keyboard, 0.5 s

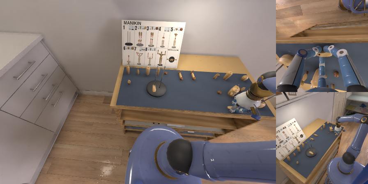R 551 557 267, 19 98 1, -74 14 66, 16, tips 0 -10 147, 10 7 147, -23 13 147. Base. Camera 583, 0 82 57, 100 0 0

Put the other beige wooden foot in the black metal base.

> x16 index -1 0 0
